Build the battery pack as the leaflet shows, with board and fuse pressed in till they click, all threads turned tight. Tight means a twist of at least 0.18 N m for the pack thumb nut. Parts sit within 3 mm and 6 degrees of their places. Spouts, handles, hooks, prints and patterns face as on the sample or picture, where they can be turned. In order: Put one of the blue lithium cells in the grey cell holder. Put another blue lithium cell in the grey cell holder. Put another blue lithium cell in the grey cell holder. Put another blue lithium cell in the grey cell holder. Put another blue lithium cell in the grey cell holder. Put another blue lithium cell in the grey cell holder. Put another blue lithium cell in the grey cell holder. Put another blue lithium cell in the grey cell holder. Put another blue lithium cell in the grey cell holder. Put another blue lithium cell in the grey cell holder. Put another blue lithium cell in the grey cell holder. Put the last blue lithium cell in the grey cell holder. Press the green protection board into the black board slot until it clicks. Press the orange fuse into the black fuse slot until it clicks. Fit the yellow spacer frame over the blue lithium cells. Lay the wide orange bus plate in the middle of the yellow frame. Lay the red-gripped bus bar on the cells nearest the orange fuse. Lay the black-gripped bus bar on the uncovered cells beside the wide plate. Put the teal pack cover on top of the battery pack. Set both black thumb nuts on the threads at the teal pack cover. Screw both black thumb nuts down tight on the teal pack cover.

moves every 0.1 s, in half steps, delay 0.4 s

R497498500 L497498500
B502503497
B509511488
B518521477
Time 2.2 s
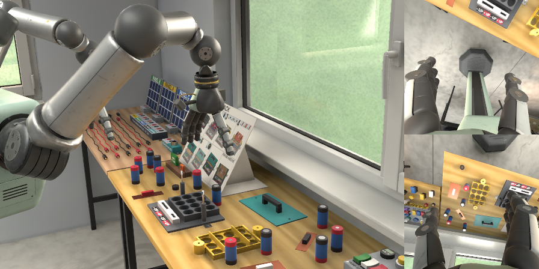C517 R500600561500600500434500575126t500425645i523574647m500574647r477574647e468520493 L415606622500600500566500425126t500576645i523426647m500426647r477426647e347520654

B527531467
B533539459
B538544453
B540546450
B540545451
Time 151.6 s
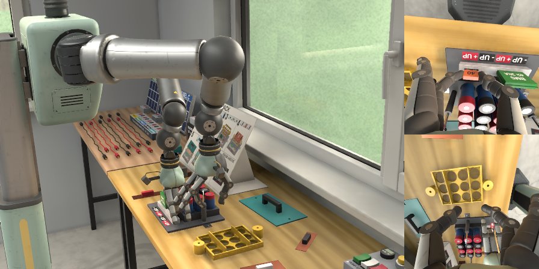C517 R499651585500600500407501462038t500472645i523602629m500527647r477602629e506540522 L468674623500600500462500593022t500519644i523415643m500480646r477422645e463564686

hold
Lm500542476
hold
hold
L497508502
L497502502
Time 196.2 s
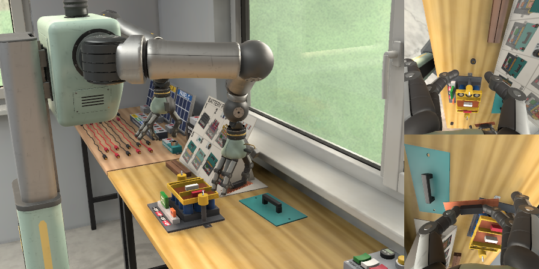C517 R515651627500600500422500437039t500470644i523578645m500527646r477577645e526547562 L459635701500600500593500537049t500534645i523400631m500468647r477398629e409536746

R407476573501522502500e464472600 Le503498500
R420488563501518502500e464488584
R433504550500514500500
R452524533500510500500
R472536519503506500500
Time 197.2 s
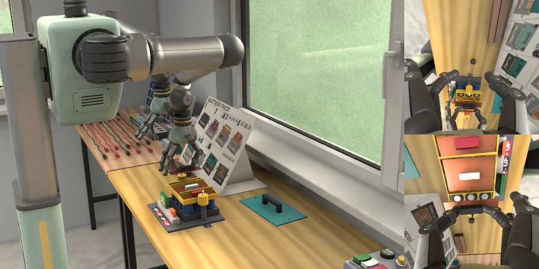C517 R478652656500600500408500462039t500470644i523578645m500527646r477577645e512548599 L459635702500600499593500537049t500534645i523400631m500468647r477398629e410536746

hold
hold
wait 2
R499508496
R501520494500498500500
R501524494
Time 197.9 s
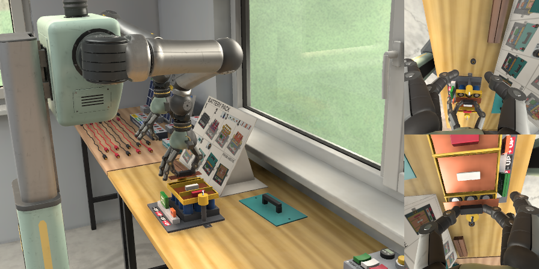C517 R478655656500600500407500462039t500470644i523578645m500527646r477577645e512550600 L459635701500600499593500537049t500534645i523400631m500468647r477398629e409536746

R500524497
R499520498
R498516497
R499508498
hold
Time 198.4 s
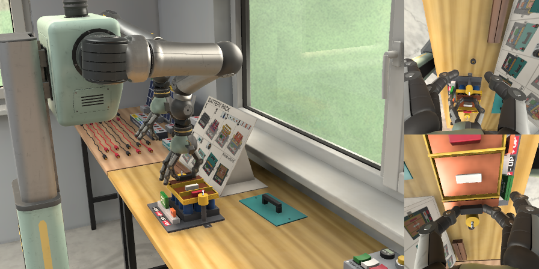C517 R478660656500600500408500461039t500470644i523578645m500527646r477577645e511553600 L459635702500600499593500537049t500534645i523400631m500468647r477398629e409536746

hold
hold
R499498498
hold
hold
hold
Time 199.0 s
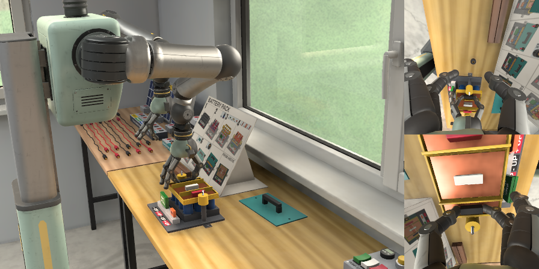C517 R478662656500600500408500461039t500471644i523578645m500527646r477577645e511554600 L459636702500600499593500537049t500534645i523400631m500468647r477398629e409536746

Rt500507499m500490498
Rt500501500m500498500
Rt500499500m500501500
hold
R500500497t500499500m500501500
Rt500499500
Rt500496500i500502499m500503500r500502499
Rm500504500
Rt500496500
Rt500497500m500503500
R498494497t500497500
R498484497m500502500
R506472495t500501500i500509496m500501500r500509496
R522464493t500501500i500515492r500513493
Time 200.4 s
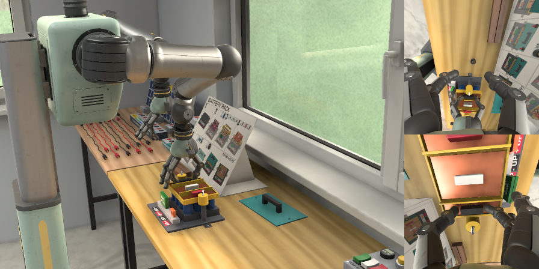C517 R478662656500600500408500461049t500466644i523579644m500532646r477579644e511554600 L459635702500600499593500537049t500534645i523400631m500468647r477398629e409536746

R546466487500498500500i500514492r500514492
R576482481i500513491r500513491
R600498475501498502500i500510492r500512491
R612506474501496502500i500508494
R613508473i500505496
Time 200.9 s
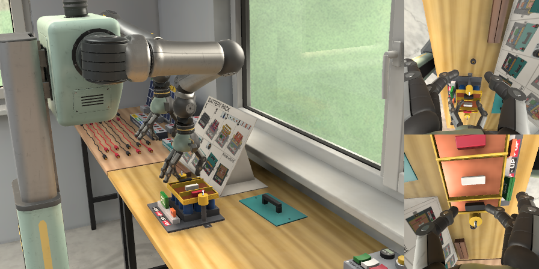C517 R483655655500600500408500461051t500465644i523591638m500533646r477590639e514549597 L459635702500600499593500537049t500534645i523400631m500468647r477398629e409536746

R610510472500498500500r500503498e513492472
R609508473502496499500
R612508474
R610510472500498500500
R610512472500498500500r500501499
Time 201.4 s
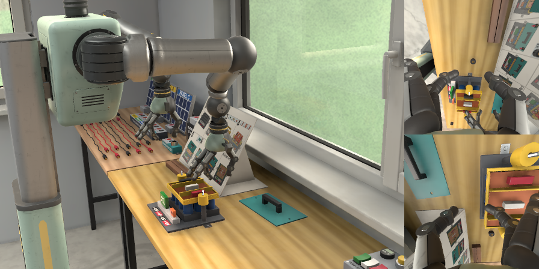C517 R513657649499600500409499458051t500465644i523603629m500533646r477602630e520547585 L460635701500600500593500537049t500534645i523400631m500468647r477398629e409536746

R600520475502496499500
R575534482r500502498
R550542486
R522538493
R505528496
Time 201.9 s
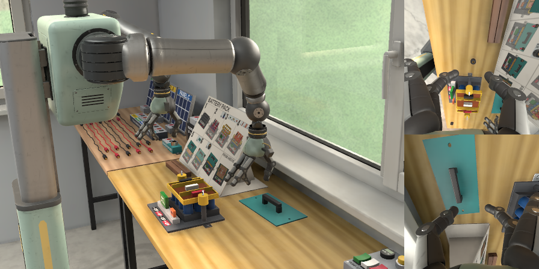C517 R543660643499600500411499455051t500465644i523602629m500533646r477601631e521548583 L460635701500600500593500537049t500534645i523400631m500468647r477398629e409536746

hold
R498500497
hold
hold
hold
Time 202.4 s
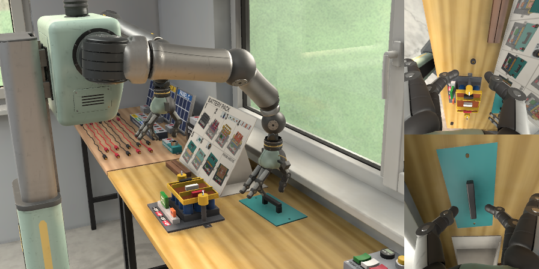C517 R550669641499600500411500455051t500465644i523602629m500533646r477601631e519555586 L459635702500600499593500537049t500534645i523400631m500468647r477398629e409536746

R498508497500498500500t500502500m500498500r500502498
R498516497t500506500m500494500
R496522498500498500500t500509500m500491500
R498524497t500505500m500496500
R498522497t500504500i500499500m500494499r500501499
R498518497t500500501i500500499m500499500r500502498
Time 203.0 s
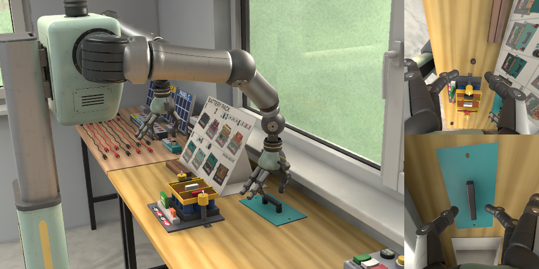C517 R550671641500600500411500454048t500466645i523602629m500532646r477601631e518557587 L459635701500600499593500537049t500534645i523400631m500468647r477398629e409536746

R498510497t500503500m500496500
Rt500504500m500496501
Rt500502500m500499500
Rt500506499i500503498m500492498r500501499
Rt500502500i500504496m500498500r500503497
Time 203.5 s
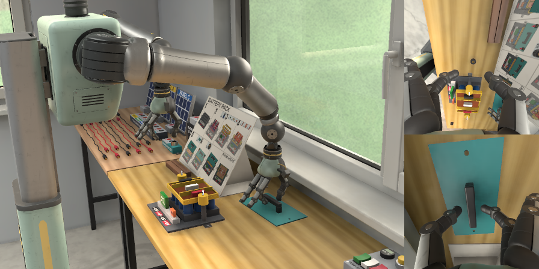C517 R550676641500600500412500453036t500472645i523599633m500525646r477600632e516561588 L459635702500600499593500537049t500534645i523400631m500468647r477398629e409536747

Rt500505500m500496500
Rt500504500m500498501
Rt500504500m500496500
Rt500504500m500496500
Rt500504500m500496500
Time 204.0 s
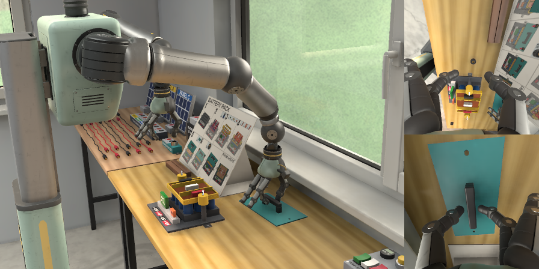C517 R550676641500600500412500453026t500477645i523601631m500520646r477599632e517561588 L459635701500600499593500537049t500534645i523400631m500468647r477398629e409536747

Rt500504500m500496500
Rt500504500m500496500
Rt500504500m500501500
Rt500502500m500496499
Rt500507497i500498502m500487495r500501499
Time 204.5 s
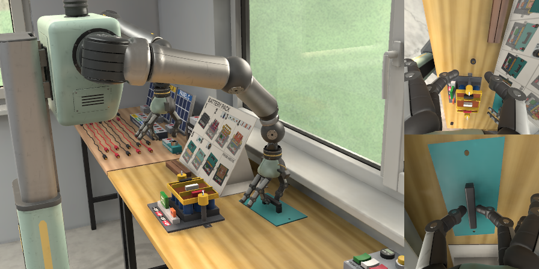C517 R550676641500600500412500453015t500482645i523602629m500515646r477599632e517561588 L459635702500600499593500537049t500534645i523400631m500468647r477398629e409536747

Rt500512494i500495504m500478490r500498502
R498496497t500514493i500494505m500476488r500495504 L499498496
R498484497t500515494i500494505r500494505 L503498485
R499468498t500515494i500494505m500477489r500494504 L511500469
R500442497i500493505r500495503 L519500447
R498418497i500493504r500497502 L525500432503500500500
R500402497i500493504 L523500442
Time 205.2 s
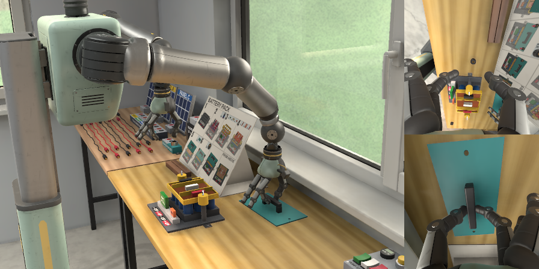C517 R550675641500600500411500453010t500485644i523597633m500513646r477595636e517560588 L460635700500600499593500537049t500534645i523400631m500468647r477398629e410536746

R496400498i500493504r500502499 L515500460
R486398498i500494504 L505500481
R472406497i500494503 L498498494
R443430492i500494503
R412458488497502500500i500494503
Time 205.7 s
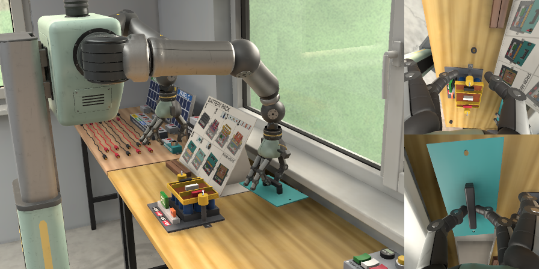C517 R550654641500600500411500454010t500485644i523587640m500513646r477587642e522545581 L466636687500600501593500538049t500534645i523400631m500468647r477398629e427536741

R389480488497504500500
R380494490500506500500e503498488
R375502496500506500500e500504503
R373502503500504500500e494510522
R371502510498504501500e491514537
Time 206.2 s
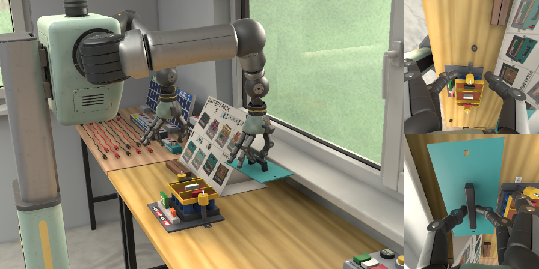C517 R532639639500600499411500455010t500485644i523579644m500513646r477588640e524535573 L466636687500600501593500538049t500534645i523400631m500468647r477398629e428536741

R377502515498506501500e489518547
R391506517e483518554
R414508514501504502500e484512545
R442512507e490516533
R468516502
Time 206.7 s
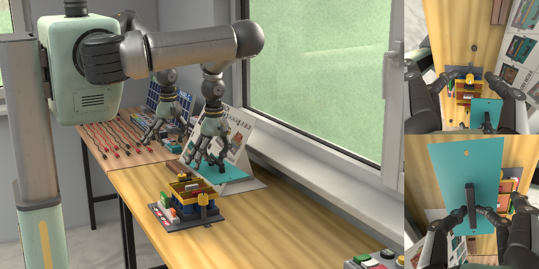C517 R497640640500600499408500460010t500485644i523578645m500513646r477588640e522537579 L466636687500600500593500537049t500534645i523400631m500468647r477398629e428536741

R487512500500500500500 L499500496
hold
hold
hold
hold
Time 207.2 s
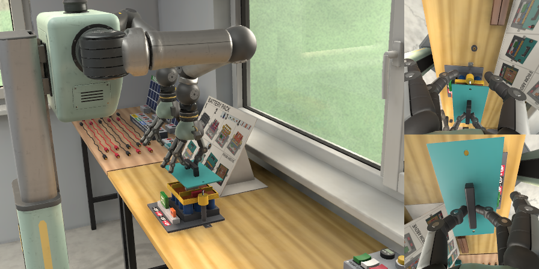C517 R484643643500600500408500462010t500485644i523578645m500513646r477588640e519541587 L466636687500600501593500537049t500534645i523400631m500468647r477398629e429535741

hold
hold
hold
hold
L499498496
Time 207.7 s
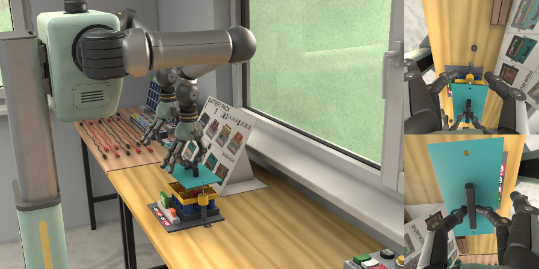C517 R484643643500600499408500462010t500485644i523578645m500513646r477588640e519541587 L466636687500600501593500537049t500534645i523400631m500468647r477398629e429535741

hold
hold
hold
R498500497
R498504497
R498508497
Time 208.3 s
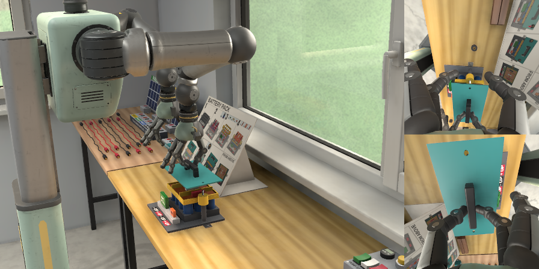C517 R484643643500600499408500462010t500485644i523578645m500513646r477588640e519541587 L466636686500600501593500538049t500534645i523400631m500468647r477398629e429535741

R498508497
R498508497
R499510498
R499510498
R499508498
R499508498
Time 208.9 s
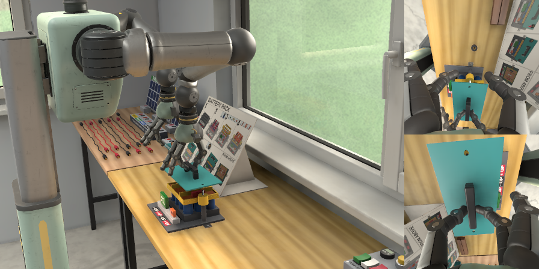C517 R483646643500600499408500462010t500485644i523578645m500513646r477588640e519543587 L466636686500600501593500537049t500534645i523400631m500468647r477398629e429535741

R498508497
R499508496
R500508497
R500508497
R498510497
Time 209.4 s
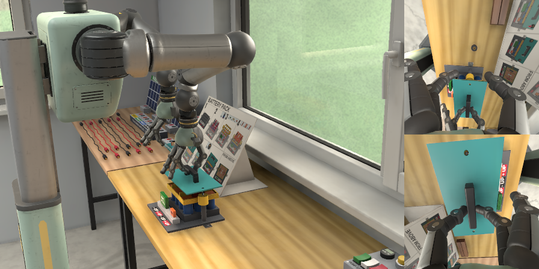C517 R483649643500600499408500462010t500485644i523578645m500513646r477588640e519545588 L466636686500600501593500537049t500534645i523400631m500468647r477398629e429535741

R499510498
R499508498
hold
hold
R499498498
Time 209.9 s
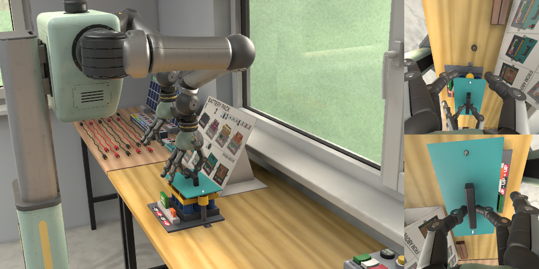C517 R483652643500600499408500462010t500485644i523578645m500513646r477588640e519547588 L466636686500600501593500537049t500534645i523400631m500468647r477398629e429535741

hold
hold
hold
hold
hold
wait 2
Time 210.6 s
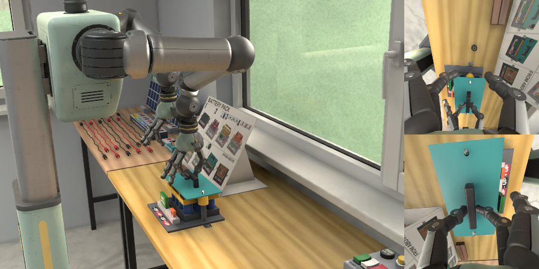C517 R483652643500600499408500462010t500485644i523578645m500513646r477588640e519547588 L466636686500600501593500537049t500534645i523400631m500468647r477398629e429535741

Rt500513495m500479491 Lt500499500i500498498m500501500
Rt500506498m500490497 Lt500496500m500504500
Rt500499500m500500501 Lt500497499m500504499
Rm500501500 Lt500499500m500501500
Lt500497500m500502500
Rt500500499m500501499 Lt500496499m500507499r500501501
Rt500498499m500502499 Lt500500501m500500501r500500499
Rt500494500i500505498m500506500r500503498 Lt500499500m500501500r500500499
Rt500490500i500513493m500510500r500506495 Li500496496r500499499
Rt500493501i500516491m500508501r500509493
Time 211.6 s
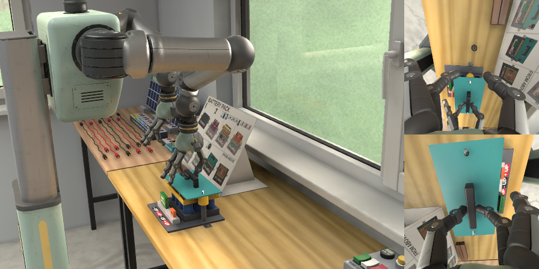C517 R483652643500600499408500462014t500483645i523578645m500515647r477588640e519547588 L466636686500600501593500537043t500531645i523400632m500471646r477398629e429535741

Ri500517488m500504500r500507495 Lt500499500
Ri500513491m500501500r500507495 Li500497498
Ri500509493
R499490496i500505496r500504496 L500506500500496500500i500497497
R499476496r500504497 L500520503500492500500
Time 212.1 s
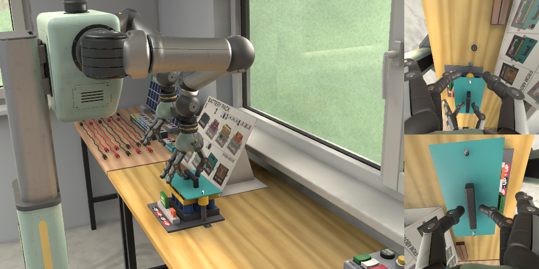C517 R483652643500600499408500462031t500475645i523591638m500523647r477592638e519547588 L466636686500600501593500537040t500530645i523400632m500473646r477397628e429535741

R500462487500496500500i500502498r500506494 L500548510500484500500i500499499
R502454473500492500500i500503497r500507494 L501574517500476500500
R503470445500482500500r500504496 L502590519499472498500
R508498415500470500500r500504496 L501598517499474498500e501554494
R507522395500462500500i500504497r500502498 L501596512500482500500e507552492
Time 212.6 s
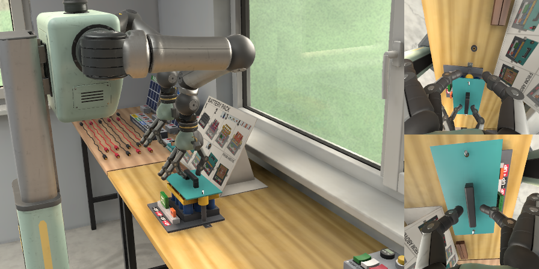C517 R483649643500600500408500461032t500475645i523600632m500524646r477597634e519544587 L466640687500600500591500542039t500529645i523397629m500473646r477397629e429538741

R508532387500460500500 L502586506500490500500e511546489
R508536384500460500500i500503497 L500566500
R508538384500458500500i500501499e510510403 L499544498
R507538383500458500500e503512396 L499524498
R507536383500458500500e496518381
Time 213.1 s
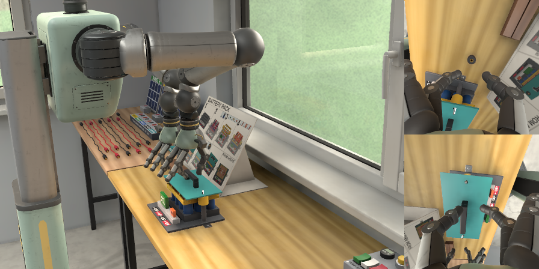C517 R485647623500600500420500439032t500475645i523601630m500524646r477602629e525542569 L467665692499600500580501560039t500529645i523397629m500473646r477397629e430552739

R507536383500458500500e482536360 L499498498
R509536381500458500500e461548340
R509536381498458501500e442546338
R507538383498458501500e429528347
R508538384500458500500e414514357
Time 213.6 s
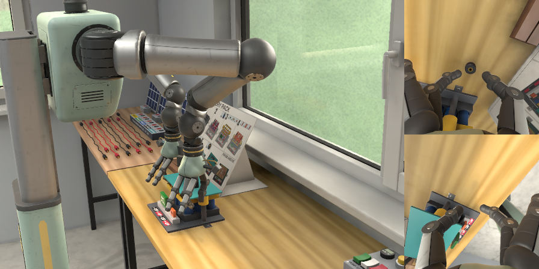C517 R488658591500600500450500414032t500475645i523603629m500524646r477603629e525548536 L467674692499600500580501560039t500529645i523397629m500473646r477397629e430556738

R508536384500458500500e406500370
R507532388500460500500e406492393
R506528404502464499500
R503522426502472499500
R503514455499482498500
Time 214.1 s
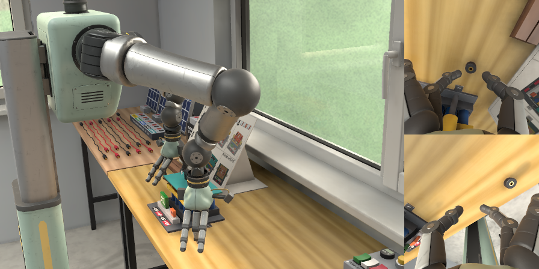C517 R490668560499600500486500401032t500475645i523603629m500524646r477603629e505554495 L467674692500600500580501560039t500529645i523397629m500473646r477397629e430556738

R501506479499490498500
hold
R497498500500500500500
hold
hold
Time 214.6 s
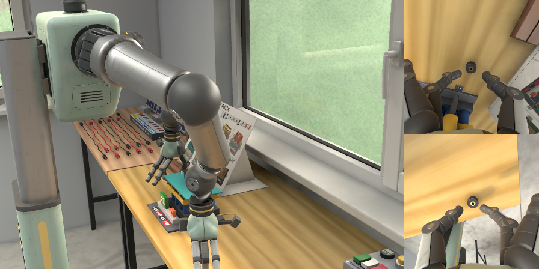C517 R492674540500600500512500401032t500475645i523603629m500524646r477603629e491551482 L467674692500600500580501560039t500529645i523397629m500473646r477397629e431556738

hold
hold
hold
R498498504 L498500504
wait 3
R496508501t500498500m500503500e500514500 L498508497
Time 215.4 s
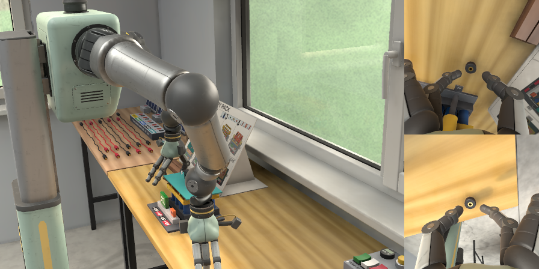C517 R492674539500600500512500401032t500475645i523603629m500524646r477603629e491551482 L467674692500600500580501560039t500529645i523397629m500473646r477397629e430556738

R495516504t500496500m500504500 L496518495502500499500
R495520504 L496524495
R498522501 L498524497
R497524500 L497524500
R498518501 L498520501
